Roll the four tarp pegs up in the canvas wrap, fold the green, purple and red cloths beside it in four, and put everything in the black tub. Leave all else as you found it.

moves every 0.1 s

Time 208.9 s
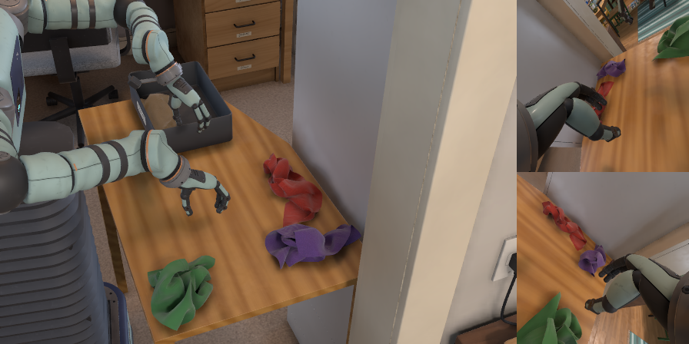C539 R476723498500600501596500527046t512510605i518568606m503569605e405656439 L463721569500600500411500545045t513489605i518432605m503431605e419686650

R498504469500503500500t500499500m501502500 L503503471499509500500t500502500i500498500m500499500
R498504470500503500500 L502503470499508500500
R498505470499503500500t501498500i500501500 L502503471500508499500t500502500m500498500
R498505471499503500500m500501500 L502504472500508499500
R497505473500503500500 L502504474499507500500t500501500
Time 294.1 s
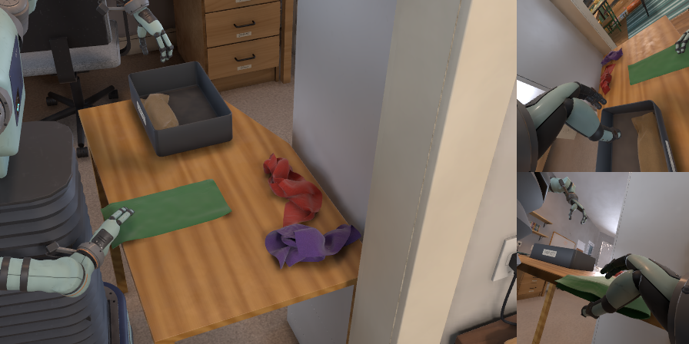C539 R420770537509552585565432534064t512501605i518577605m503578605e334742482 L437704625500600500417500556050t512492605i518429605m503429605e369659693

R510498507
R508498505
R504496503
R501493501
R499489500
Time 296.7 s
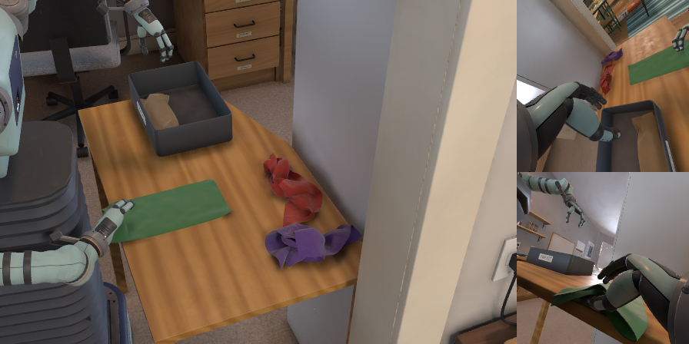C539 R421763538509552585565432534033t512516604i518562605m504563605e335741479 L437704625500600500417500556050t512492605i518429605m503429605e369659693

R497502498t500504500i500494500m500495500
R496502498m500495500
R496501498t500504500i500495500m500495500
R497501498t500504500m500495500
R497501498t500504500i500495500m500495500
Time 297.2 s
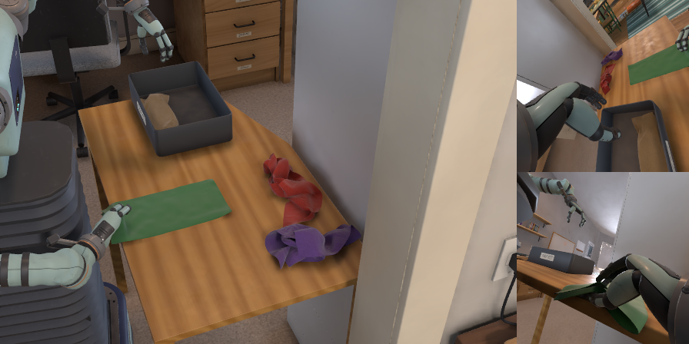C539 R420764538510552585565432534022t513521604i518555606m504556605e334741480 L437704625500600500417500556050t512492605i518429605m503429605e369659693

R497501498t500504500m500495500
R497501498t500504500i500494500m500495500
R497501498t500504500m500495500
Rt500504500m500497500
Rt500504500
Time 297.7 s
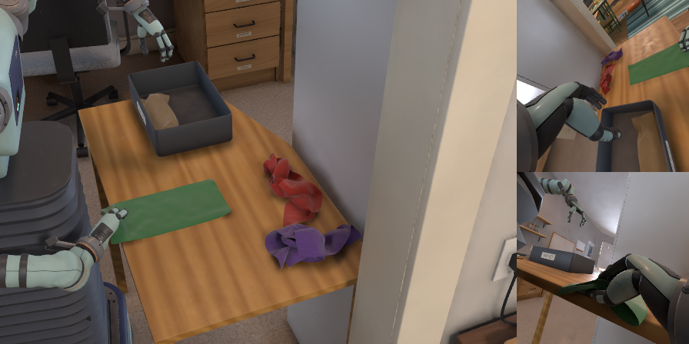C539 R419766537510552585565432534009t513527604i518548606m504549605e333740480 L437704625500600500417500556050t512492605i518429605m503429605e369659693

R499499500t500504499i500496499m500498499
Rt501511496i499490497m500495498
R499499499t502517493i499486495m500493497
Rt502516494i499488495
Rm500495498
Rt501516494
Rt502516493i499488494
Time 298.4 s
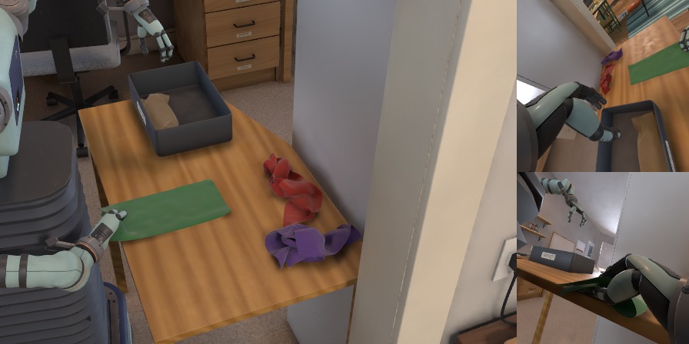C539 R419766537509552585565432534000t513532603i517544605m503544604e333740480 L437704625500600500417500556050t512492605i518429605m503429605e369659693

Rt502517493m501495498
hold
hold
Ri502487495
R500495500
R502487501499500502500
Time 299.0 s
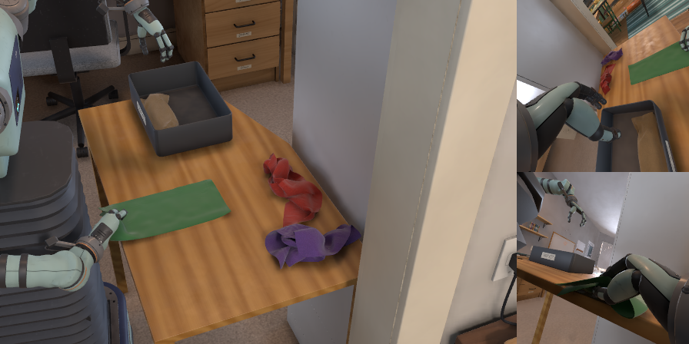C539 R419765537509552585565432534000t514532603i518543605m504544604e333740479 L437704625500600500417500556050t512492605i518429605m503429605e369659693

R504481502498500504500m500494498
R505480502498500504500
R507481503499500504500
R508481503499500504500t501518493i497487494
R509481504498500506500
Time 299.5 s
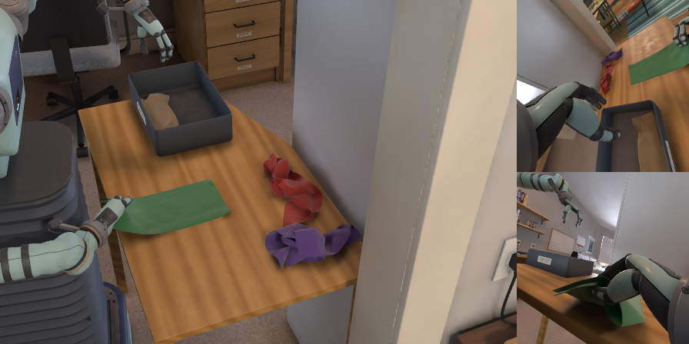C539 R423756539505555583570439537000t514532604i520543605m504543605e337739472 L437704625500600500417500556050t512492605i518429605m503429605e369659693

R511481505497500509500
R513481505496500511500i494489495m500494497
R514481505495500511500t501519492
R515482506496500511500e534499484
R515485507496500511500i498487494e535501490
